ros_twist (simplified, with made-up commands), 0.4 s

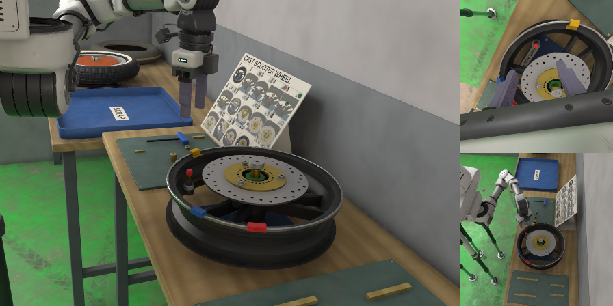R 534 23 260, 1 0 -100, 68 74 0, 62. Base. Camera 249 -801 541, 38 83 -40, 92 -38 8

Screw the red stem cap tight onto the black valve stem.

twist: {linear: {x: -0.001, y: 0.000, z: 0.011}, angular: {x: 0.00, y: -0.01, z: 0.00}}
gripper: {position: 0.110}
cmd_vel: {linear: {x: 0.000, y: 0.000}, angular: {z: 0.000}}
